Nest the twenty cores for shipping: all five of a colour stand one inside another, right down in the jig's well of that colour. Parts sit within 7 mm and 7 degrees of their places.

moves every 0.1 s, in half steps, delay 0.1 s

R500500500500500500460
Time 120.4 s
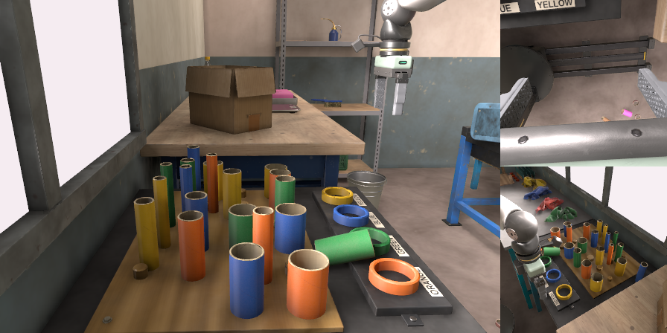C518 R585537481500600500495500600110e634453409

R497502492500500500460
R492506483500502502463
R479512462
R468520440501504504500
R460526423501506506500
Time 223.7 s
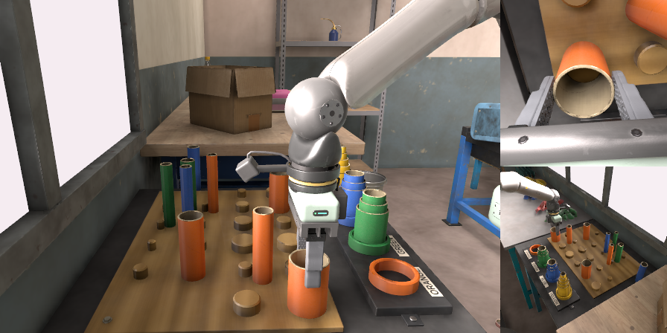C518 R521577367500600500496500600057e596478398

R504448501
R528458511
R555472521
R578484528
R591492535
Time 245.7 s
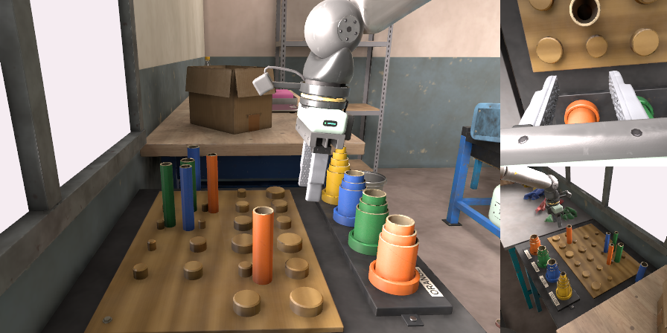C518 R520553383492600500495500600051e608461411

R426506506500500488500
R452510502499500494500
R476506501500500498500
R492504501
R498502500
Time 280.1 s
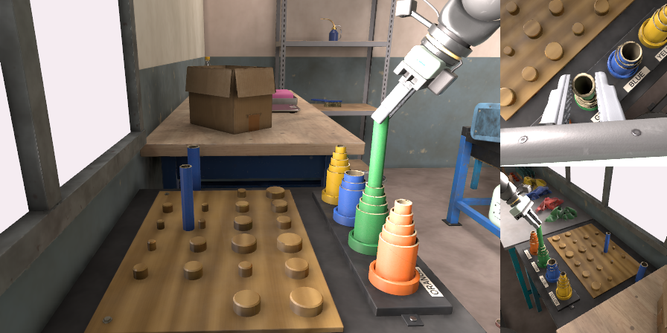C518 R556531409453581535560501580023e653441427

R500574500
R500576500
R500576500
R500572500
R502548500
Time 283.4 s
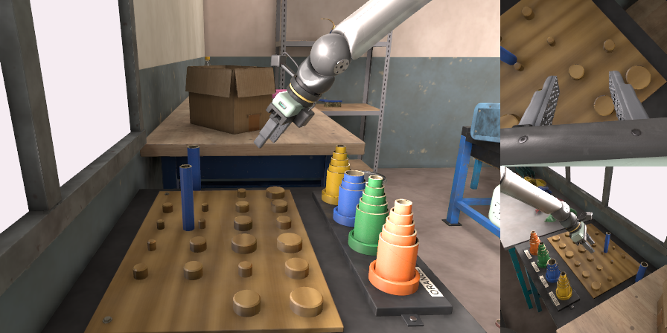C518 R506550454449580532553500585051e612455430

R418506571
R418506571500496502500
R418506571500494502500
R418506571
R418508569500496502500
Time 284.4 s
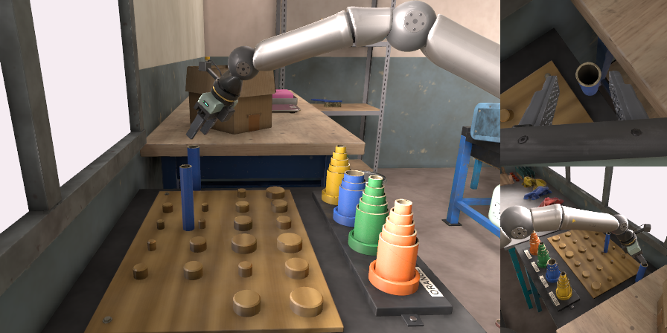C518 R463555492445578529547500588051e583492458

R493504505
hold
hold
R500510500
R500522500
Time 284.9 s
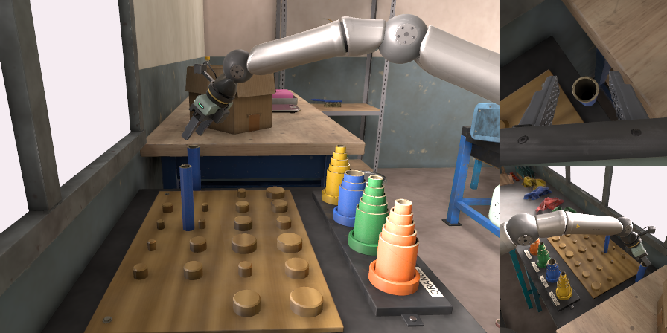C518 R460556494444578529546500589051e581496459

R500534500
R500538500
R498532500
R500520500
R500510500
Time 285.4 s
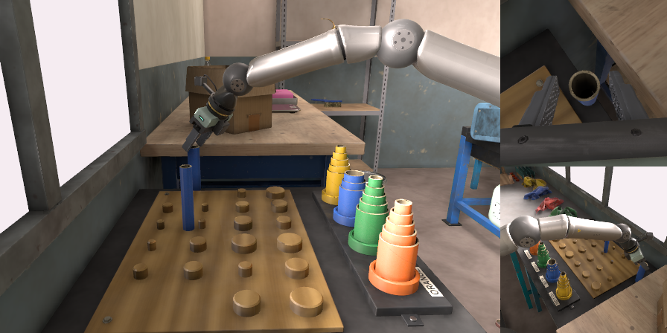C518 R460564494444578529546500589051e580499459

hold
R500500500
R500498500500500500479
hold
hold
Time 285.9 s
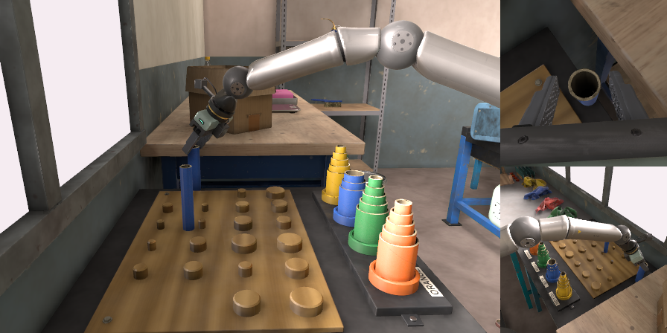C518 R460565494444578529546500589046e579499459

R500502500500500500497
hold
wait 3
R500486500
R500470500
R500454500
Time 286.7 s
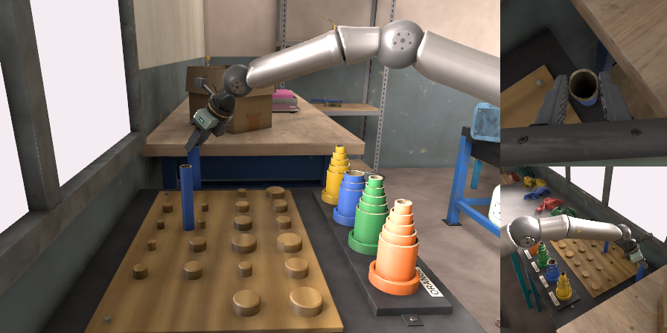C518 R460563494444578529546500589031e579499459

R506448497
R530450482500504500500e527442492
R558458464500510500500
R575464454500514500500
R584470451500516500500
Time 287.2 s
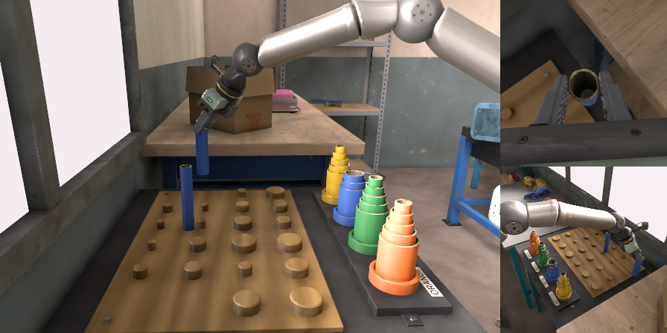C518 R469551488445577532551500586031e586486456

R588472450500518500500
R588472450500518498500
R586474449500516498500
R586474449500516500500
R588474448500516500500
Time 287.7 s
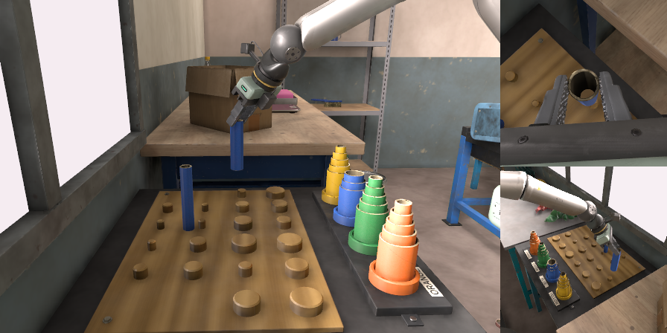C518 R493543474451577540563500577031e602463440

R588474448500518498500
R586476449500518498500e565460469
R586476447500516498500
R588476448500516500500
R588476446500518500500
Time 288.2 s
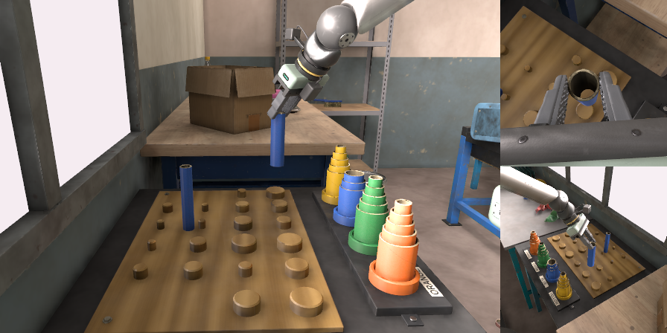C518 R518536460457577547575501567031e621450429

R588478446500518498500
R588480446500518498500
R588482446500518500500
R586484447502516500500
R578490452502514498500
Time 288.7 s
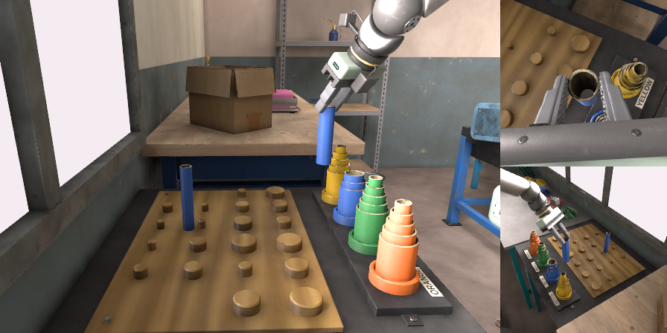C518 R542531445465577553585502553031e640443427

R565500459500514498500
R537510475
R515514488
R504510498500502498500
hold
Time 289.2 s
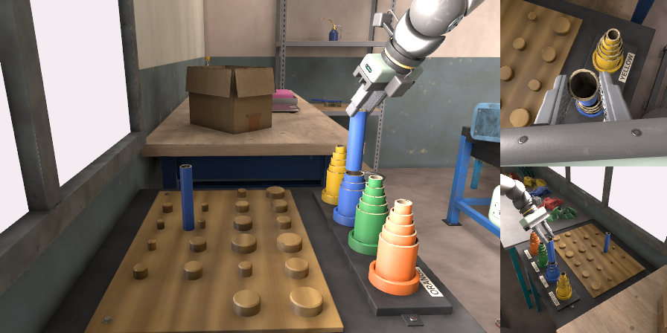C518 R555532438470577556588501547031e648442427

hold
R502504500
R502508500
R502510500
R500514500
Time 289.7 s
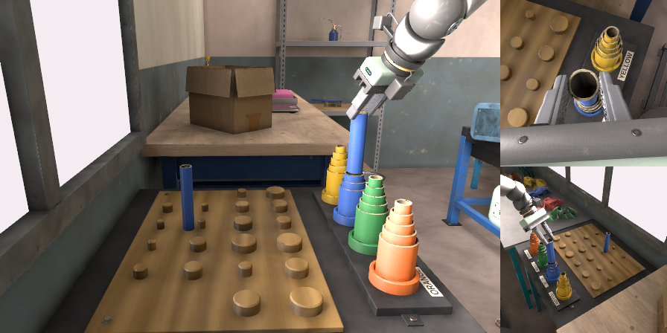C518 R555533438470578556589500546031e647442427

R500522500
R500532500
R500548500
R500560500
R500564500
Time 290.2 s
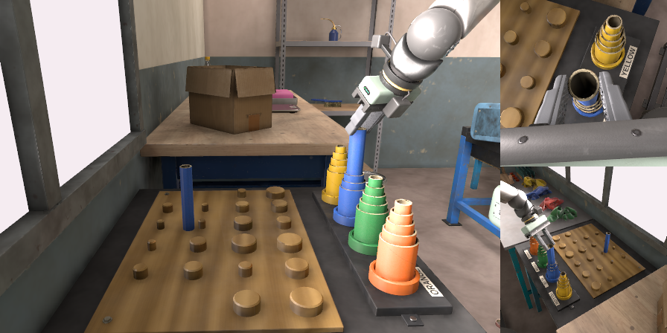C518 R555543438470577556589500546031e643443425

R500564500
R500564500
R500560500
R500542498
R502520498
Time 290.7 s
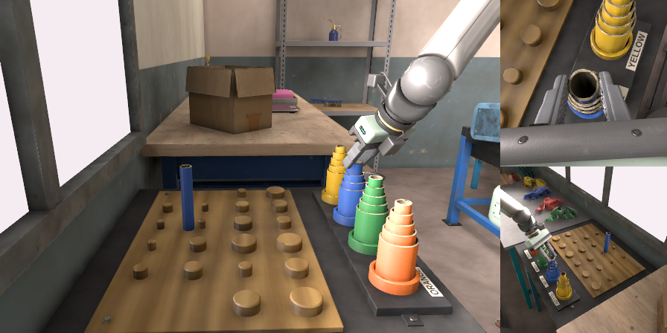C518 R555560438471577556589500546031e631447420

R502506500
hold
hold
R500500500500500500515
hold
hold
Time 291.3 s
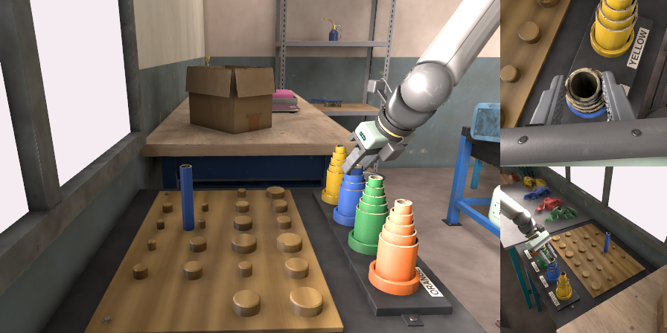C518 R555562438470577556589501546046e630447419

hold
R500494500
R500482500
R488470500500496500500
R469462496498490498500
R445464493498484496496
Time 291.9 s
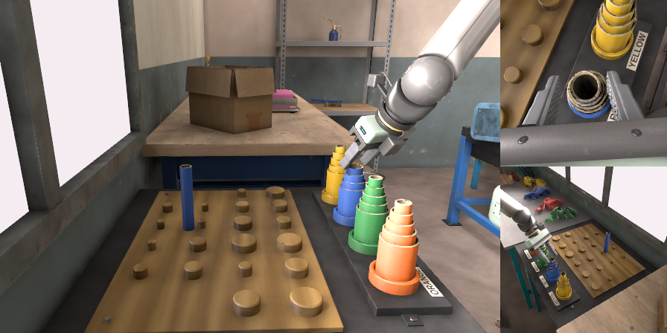C518 R554558438470577556588501547046e632446420

R416472493497474494500
R398482491495468493500
R394486490495468493500
R394488488495466493500
R392492490493466493500
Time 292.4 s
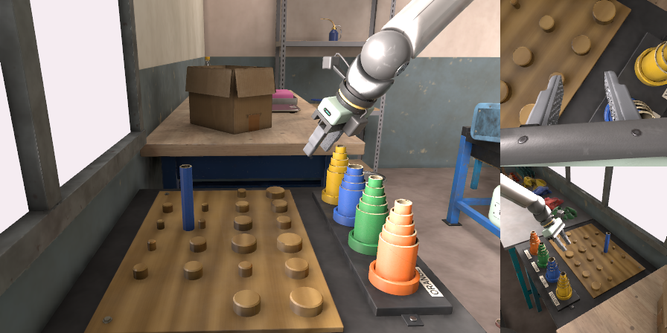C518 R531551436462581544574498567042e625449422

R392494490493466493500
R394496490495466493500
R394496490495466493500e430546539
R394498490495466493500e427554546
R394498490495466493500
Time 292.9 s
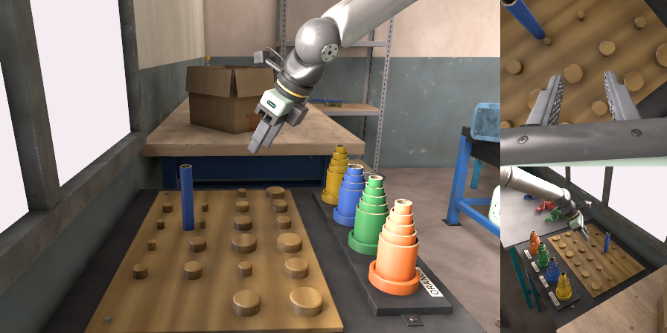C518 R501549433458587527549497587042e607459429

R394498488493466493500
R398502489493468493500
R406506490495472495500
R426508491498478496500
R453510494498484498500
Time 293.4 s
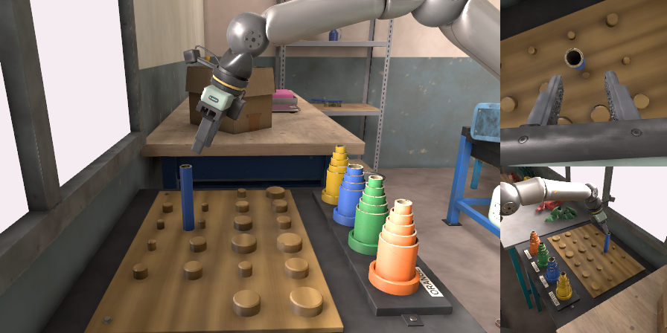C518 R473549430459591509520499598042e585481438

R477506497
R492502501500498500500
R498500500
hold
hold
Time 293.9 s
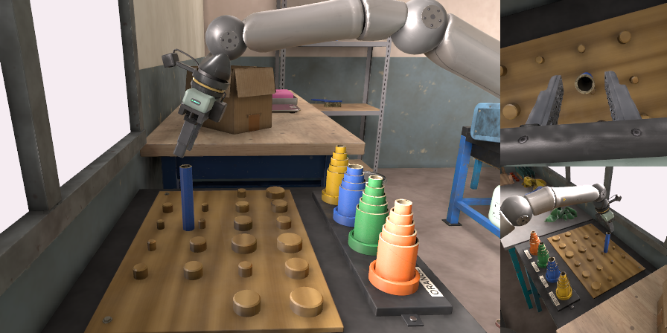C518 R466550429460591505513500599042e579491438

R500510500
R500524500
R502534500
R502536502
R500530502
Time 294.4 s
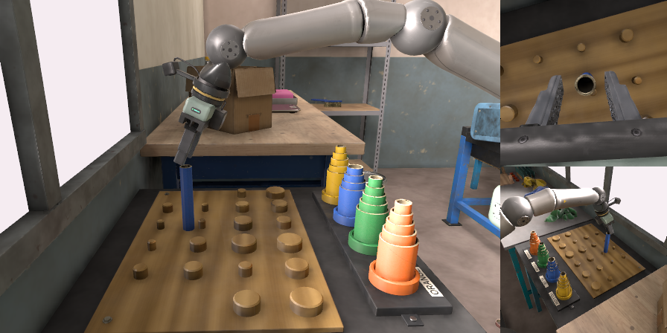C518 R466554429460591505513500599042e579491438

R500522500
hold
hold
hold
R498500500500500500479
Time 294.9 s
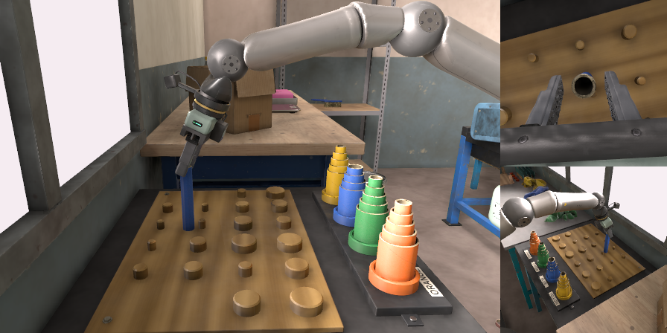C518 R467560429460591505513500599042e579492438

hold
hold
hold
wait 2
R500486498
R500470498
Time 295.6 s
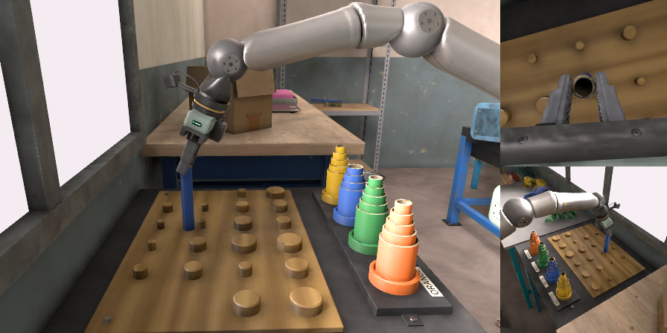C518 R466560429460591506513500599023e579492438

R502454500
R506448501
R535450504500494500500
R566454508500488500500
R590454509500484500500
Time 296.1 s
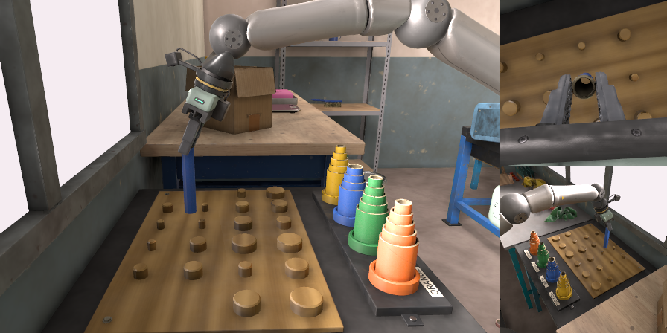C518 R468550429460591505512500599023e583486439

R598462508500482500500e586406539
R602464509500482500500
R602464509500484498500
R602466507500482498500
R602468509500482498500
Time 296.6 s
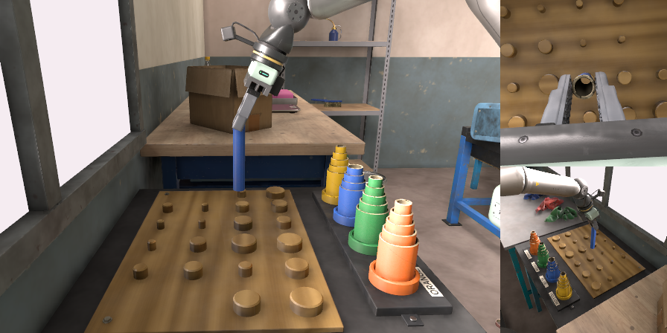C518 R496537432459591499495499600023e607460448

R604468511500482498500
R604468509500482498500
R602468509500482500500
R602468509500482500500
R604472509500482498500
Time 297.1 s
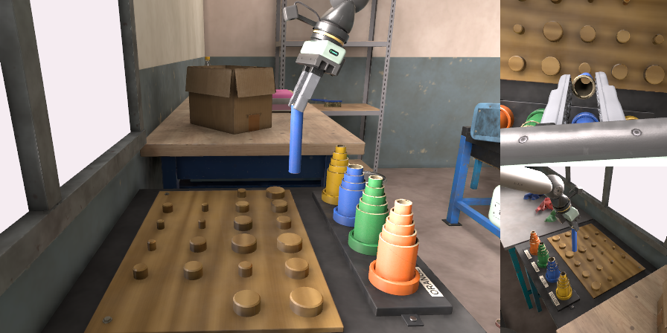C518 R525528434459591492478499598023e634446447

R604476507498482498500
R594484506498482498500
R577492506500486498500
R547504504500492500500
R520512501500496500500
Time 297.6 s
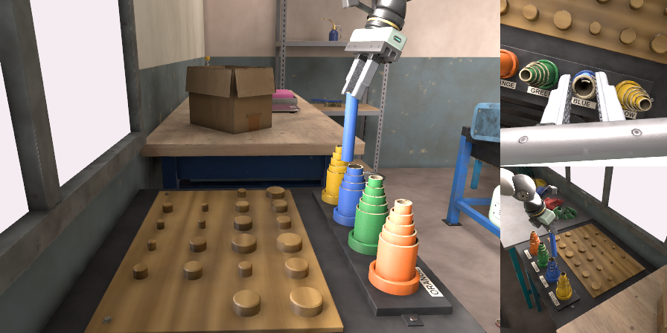C518 R552524436462591486463499593023e658440429

R504510501
hold
R500500500
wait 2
R500502502
R500508502
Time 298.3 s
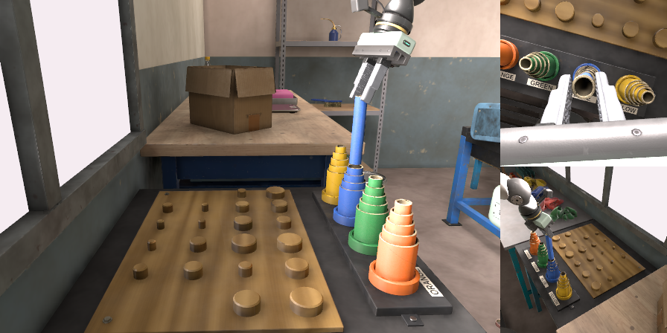C518 R554525436462591485462499592023e660440428

R502512502
R502514500
R500522500
R498534500
R500552500
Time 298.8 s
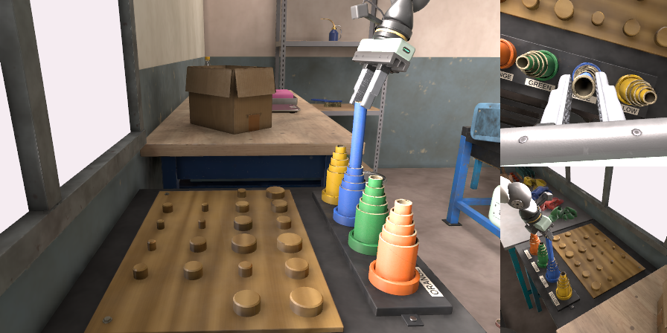C518 R555529437462591485462499592023e659440429

R500568500
R500574500
R500576500
R500576500
R500572500500500498500e454512552
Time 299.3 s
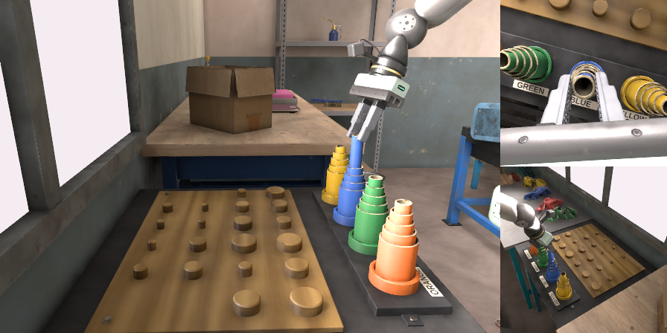C518 R554547437462591485462499592023e650441439

R500548500
R500520502
R502506500
hold
hold
